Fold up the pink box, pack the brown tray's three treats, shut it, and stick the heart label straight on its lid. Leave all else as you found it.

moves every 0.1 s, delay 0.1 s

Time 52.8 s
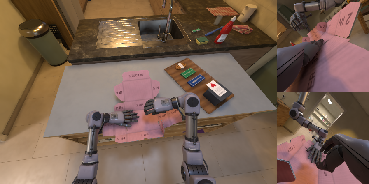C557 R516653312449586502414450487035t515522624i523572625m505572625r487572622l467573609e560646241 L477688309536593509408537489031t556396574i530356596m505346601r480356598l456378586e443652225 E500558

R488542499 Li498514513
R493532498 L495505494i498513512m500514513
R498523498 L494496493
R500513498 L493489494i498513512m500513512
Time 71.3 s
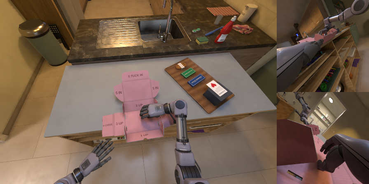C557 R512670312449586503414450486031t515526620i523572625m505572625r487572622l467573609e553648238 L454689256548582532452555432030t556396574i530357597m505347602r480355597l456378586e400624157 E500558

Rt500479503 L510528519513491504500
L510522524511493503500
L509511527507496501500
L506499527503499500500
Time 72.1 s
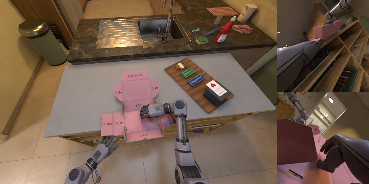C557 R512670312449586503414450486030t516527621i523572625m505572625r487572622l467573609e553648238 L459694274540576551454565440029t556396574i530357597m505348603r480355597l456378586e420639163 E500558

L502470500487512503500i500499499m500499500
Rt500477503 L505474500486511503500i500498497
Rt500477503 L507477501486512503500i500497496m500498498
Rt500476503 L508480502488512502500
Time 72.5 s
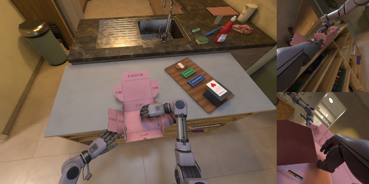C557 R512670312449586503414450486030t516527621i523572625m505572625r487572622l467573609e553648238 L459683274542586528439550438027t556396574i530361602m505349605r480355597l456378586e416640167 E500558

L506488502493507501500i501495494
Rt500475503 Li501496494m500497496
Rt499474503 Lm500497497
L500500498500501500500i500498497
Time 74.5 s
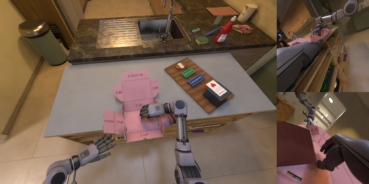C557 R512669312449586503414450486031t516526623i523572625m505572625r487572622l467573609e553648238 L451682261543590513431541440029t556396574i530359600m505347602r480355597l456378586e392626167 E500558

Rt498469500
Rt498470500
Rt498471500 L500499498
Rt498472501e502496499 L500495498e499495500
R501510497t498473501e502490499 L500490499e500490500
Rt498474501e502486499 L500487499e501486500
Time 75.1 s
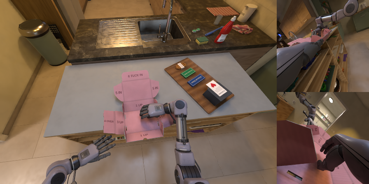C557 R511670312449586503414450486031t516526622i523572625m505572625r487572622l467573609e553648238 L451681261542590513431541440029t556396574i530359600m505347602r480355597l456378586e392625167 E500558

Rt498475501e502484499 L501485499e501485500
Rt499476501e502484499 L500484499e501484500
Rt499477502e502484500 L500484499e500484500
R502508498t499478502e502486500 L500487499e500486500
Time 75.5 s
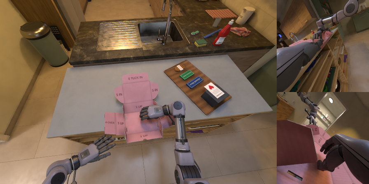C557 R511678312449586503414450486031t515526621i523572625m505572625r487572622l467573609e553648238 L451681261542590513431541440029t556396574i530359600m505347602r480355597l456378586e392625167 E500558

Re502490500 L500491498e500490500
Rt499478502 L500496498
hold
R501507497t499479502
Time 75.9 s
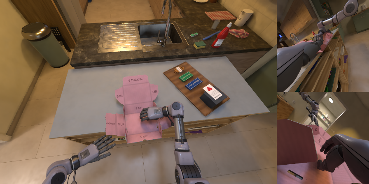C557 R512682312449586503414450486031t516526621i523572625m505572625r487572622l467573609e553648238 L451681261542590513431541440029t556396574i530359600m505347602r480355597l456378586e392625167 E500558

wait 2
Rt500480503
hold
Rt500481503
L500500499
Rt500480503 B500499501
R500507498 B499497503
R500507499499501500500 B498495505
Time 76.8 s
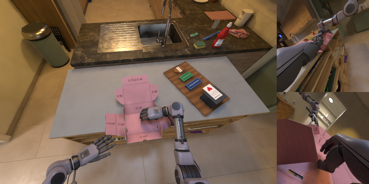C557 R512682312450586503414450486030t516527620i523572625m505572625r487572622l467573609e553648238 L451681261542590513431541440029t556396574i530359600m505347602r480355597l456378586e392625167 E500558

R499507500499502500500 B497493506
R498507500499502501500t500479503 B496491508
R498507501499502501500t499478504 B495489510
R499507501499502500500 B495488511
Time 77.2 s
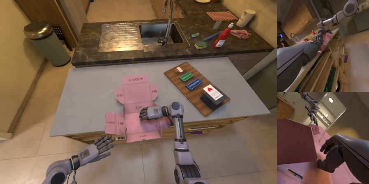C557 R511682314449586504414450488030t516527621i523572625m505572625r487572622l467573609e553647238 L451681261542590513431541440029t556396574i530359600m505347602r480355597l456378586e392625167 E500558

R498507501499503500500t499478504 B495488511
R498508502500503500500t499476503 B494487512
R498508502500503500500t499475503 B494486513
R498509501499503500500 B494486513
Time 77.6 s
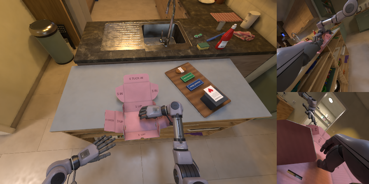C557 R510682316450586506414450491029t517528622i523572625m505572625r487572622l467573609e552647238 L451681261542590513431541440029t556396574i530359600m505347602r480355597l456378586e392625167 E500558

R498509502499503500500t498474502 B494486513
R498509502499503501500t498473502 B494486512
R498509501t498472502 B494486512
R499509501499502500500t498471502 B495488511
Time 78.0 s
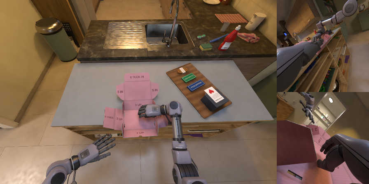C557 R508682318450586508414450495029t516528622i523572625m505572625r487572622l467573609e551647239 L451681261542590513431541440029t556396574i530359600m505347602r480355597l456378586e392625167 E500558

R500509501500503500500t498470502 B495489510
R500509501 B496490509
R501509500499502500500t498469501 B496492508
R501509500t498468501 B497494506
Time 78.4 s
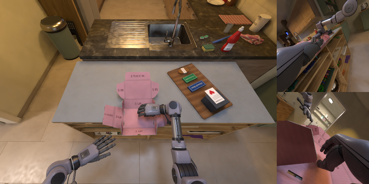C557 R507681320450586510414450497029t516528623i523572625m505572625r487572622l467573609e550647239 L451681261542590513431541440029t556396574i530359600m505347602r480355597l456378586e392625167 E500558

Rt498467501 B498495504
R501510497t498467500
Rt498466500
hold
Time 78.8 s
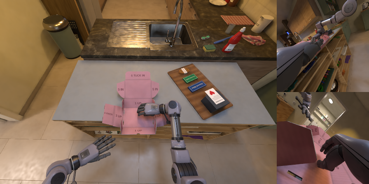C557 R507681321450586510414450498030t515527623i523572625m505572625r487572622l467573609e549647240 L451681261542590513431541440029t556396574i530359600m505347602r480355597l456378586e392625167 E500558

R503510497t498466500
hold
Rt498466499
hold
hold
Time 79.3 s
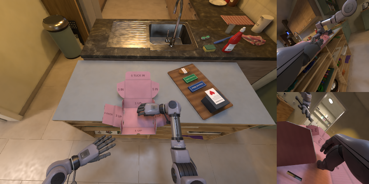C557 R507681321450586510414450498032t516525623i523572625m505572625r487572622l467573609e549647240 L451681261542590513431541440029t556396574i530359600m505347602r480355597l456378586e392625167 E500558

Rt499469500
Rt499471500
Rt499472501
R501500498500500500500t499473501
Rt499474501
Rt500480500 Li500499498
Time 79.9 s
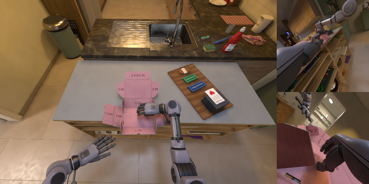C557 R506680321450586510414450498039t515518624i523572625m505572625r487572622l467573609e549647240 L451681261542590513431541440029t556396574i530359600m505347602r480355597l456378586e392625167 E500558

Rt500485500 Lt504502502i500501501m500501501
Rt501488500 Lt519520513i499509509m500507507r500503503
Rt501490500 Lt520549531i498518515m500519515r501511510l501504504
Rt501491500 Lt496576544i497527518m500535520r502523518l502507507
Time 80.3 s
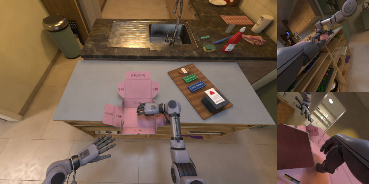C557 R506680321450586510414450498040t515517623i523572625m505572625r487572622l467573609e549647240 L451681261542590513431541440034t569408582i529366607m505352607r480357600l456378586e392625167 E500558

Rt501492501 Lt453588537i498520512m500535515r503529518l503513512
Rt501494501 Lt442568518i499511506m500521507r502518510l503514512
Li499508503m500511502r501514506
Rt501495501 Lt486516496m500506500r501508503
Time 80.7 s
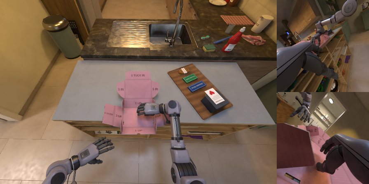C557 R507680321450586510413450497038t515519623i523572625m505572625r487572622l467573609e549647240 L451681261542590513431541440096t526503626i526389622m505389625r483386619l459393600e392625167 E500558

Rt501495502 Lt494505498l501503502
Rt501496502 Lt496502499m500501500l501503502
Rt501496502 Li500501501
Rt501496502
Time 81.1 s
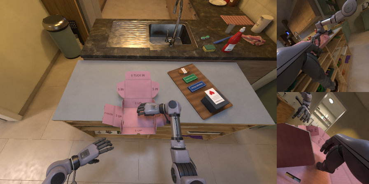C557 R507680321450586510413450497036t515521623i523572625m505572625r487572622l467573609e549647240 L451681261543590513431541440096t516512623i526395624m505394625r484393622l460398603e392625167 E500558

Rt501496501 Li500500501l500499500
Rt501496501
hold
Rt501496501
hold
Rt502497501
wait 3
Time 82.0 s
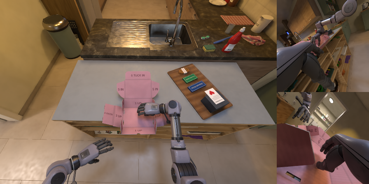C557 R507680321450586510413450498035t515522624i523572625m505572625r487572622l467573609e549647240 L451681261543590513431541440096t515512623i526396625m505393625r484393622l460399604e392625167 E500558

hold
Rt501496501
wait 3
L501483514503505503500t500491502i500503501m500503500r500504500l501503502
L502466529507509506500t500488502i499507501m500507500r501507500l501505503
R498504500 L502458537508511507500t500486501i499509500m500510500r501509500l502507504
Rt502496501 L502460535507511507500t500488500i499509499m500510500r501510500l502508504
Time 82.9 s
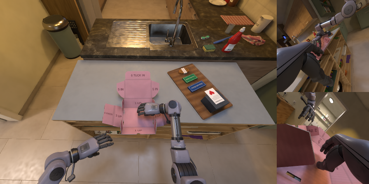C557 R507680321450586510413450498035t515522624i523572625m505572625r487572622l467573609e549647240 L452672270539591515424541449087t515503625i525402626m505399625r484399622l461403606e390627173 E500558

L504461535508511507500t500490500i499509499m500510500r501510500l502509503
Rt501494501 L506463537509512507500t500490500i499509500m500510500r501510500l502509502
L509470540509512508500t500490500i499510500m500511500r501510500l502508500
Rt501493501 L512476544509513508500t500489500i499510500m500511500r501511500l501507499
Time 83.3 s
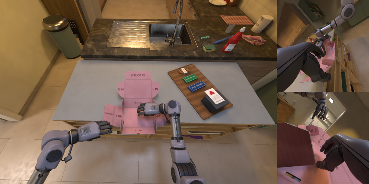C557 R507681321450586510413450498033t516524624i523572625m505572625r487572622l467573609e549646240 L453655286531593521412536469060t515489625i524414625m505412625r486412622l464417611e392635192 E500558

L516485546509513508500t500491500i499510500m500511500r501511500l501506498
Rt501492501 L518492547509513509500t500498500i500505500m500510500r501510500l501506499
Rt500492501 L521497547509513509500t500498500i500505500m500505500r500505500l501503500
L522499546509513508500i500502500m500500499r500503500l501503500
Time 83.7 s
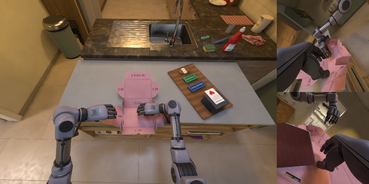C557 R507681321450586510413450498033t516524624i523572625m505572625r487572622l467573609e549646240 L460649307525593528404528492040t515480625i523425625m505426625r487426622l466425609e419649221 E500558

Rt500491501 L522501546509513508500t500488498i499506499m500501499
L520504543508511508500t500499500i500502500m500502500
L516513534506508506500t500495499i500503500r500501500
Rt499490500 L511522525504504504500t500505501i500499501
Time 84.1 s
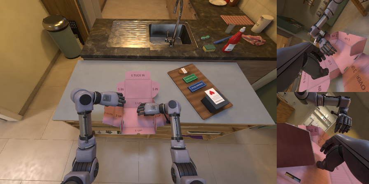C557 R507681321450586510413450498033t516524624i523572625m505572625r487572622l467573609e549647240 L470651328520591535402517513031t515475624i523429625m505427625r487427622l467427609e443645244 E500558

L507528516502501502500i500499500
L504529510
L502528506t500501500
L501525503
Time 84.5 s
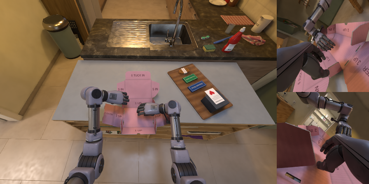C557 R507681321450586510413450498034t515523623i523572625m505572625r487572622l467573609e549646240 L473662335519591537402514516035t515478625i523429625m505428625r487428622l467427609e449642248 E500558

L501522501
Rt500490502 L500519500
L499512499
hold
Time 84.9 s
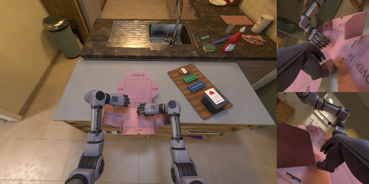C557 R507681321450586510414450498034t515523624i523572625m505572625r487572622l467573609e549646240 L473671335519591537402514516035t515478625i523429625m505428625r487428622l467427609e449643247 E500558

hold
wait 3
L499501500
hold
hold
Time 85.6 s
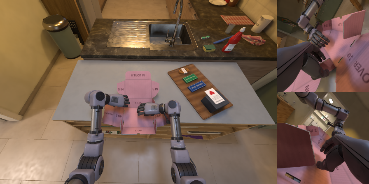C557 R507680321450586510413450498034t515523624i523572625m505572625r487572622l467573609e549646240 L473672335519591537402514516035t515478625i523429625m505428625r487428622l467427609e449643246 E500558

hold
Lt500496500i500503500m500503500r500503500l501504500
Rt499489501 Lt500494500i500504500m500504500r500505500l501505500
Li500504500m500504500r500505500l501505500
Lt500495500i500504500m500504500r500505500l501505500
Lt500495500i500504500m500504500r500505500l501504500
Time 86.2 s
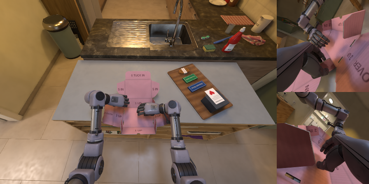C557 R507680321450586510413450498034t515523624i523572625m505572625r487572622l467573609e549646240 L473672335519591537402514516026t515473625i522432625m505432625r487432622l468432609e449643246 E500558

Lt500496500i500504500m500504500r500505500l501504500
Lt500495500i500504500m500504500r500505500l501504500
Rt500488501 Lt500495500i500505500m500504500r500505500l501504500
Lt500495500i500505500m500504500r500505500l501504500
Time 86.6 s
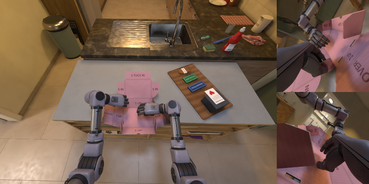C557 R507680321450586510413450498034t515523624i523572625m505572625r487572622l467573609e549646240 L473672335519591537402514516016t515468625i522437625m505437625r488439622l469438609e449643246 E500558

Lt500495500i500505500m500504500r500505500l501504500
Rt499488501 Lt500495500i500505500m500504500r500505500l501504500
Lt500495500i500505500m500505500r500505500l501504500
Lt500495500i500505500m500505500r500504500l501504500
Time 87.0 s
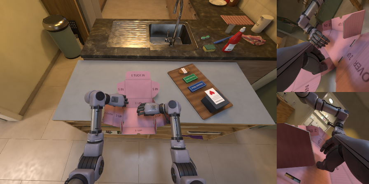C557 R507680321450586510414450498034t515523624i523572625m505572625r487572622l467573609e549646240 L473672335519591537402514516004t515462625i521443625m505442625r489445622l470443609e449643246 E500558

Lt500499499i500500499m500505500l501504500
Lt500497499i500502499m500501500
Lt501487496i499507498m500501499r500502499l501503500
Lt502477491i499512496m500503498r500503499
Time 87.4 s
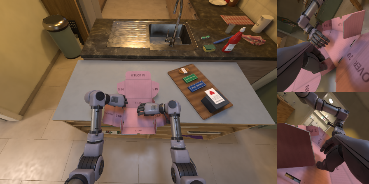C557 R507680321450586510414450498034t515523624i523572625m505572625r487572622l467573609e549646240 L473672335519591537402514516001t515461625i521445625m505446626r489448622l471448609e449643246 E500558

Lt503472487i499515494m500506497r500504498
Lr500505498l500501500
Lt504474488i499516493l500501500
hold
hold
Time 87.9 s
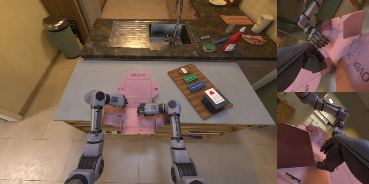C557 R507680321450586510414450498035t515522624i523572625m505572625r487572622l467573609e549646240 L473672335519591537402514516000t515458624i521446626m505446625r489448622l471450609e449643247 E500558

Rt499487501
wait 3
R501494498501500499500
R500478498504500496500
R500464498507499495500t500496500
R500459499508499494500t501508499
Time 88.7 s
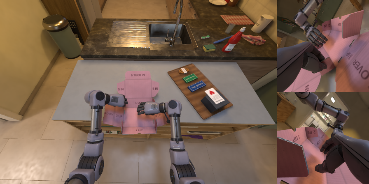C557 R507674320453587514412454495046t514511625i523572625m505572625r487572622l467573609e547647239 L473672335519591537402514516000t515458624i521446626m505446625r489448622l471450609e449643247 E500558

R505462493509499493500t501510499
R513468483510499491500
R521479473511499490500t500504500
R527489466512498490500
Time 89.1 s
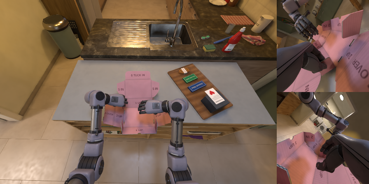C557 R510660317462589524407464489037t515520624i523572625m505572625r487572622l467573609e543648235 L473672335519591537402514516000t515458624i521446626m505446625r489448622l471450609e449643247 E500558

R529495463512498490500
R531497462512498489500
R524506470509499491500
R514518484505499495500
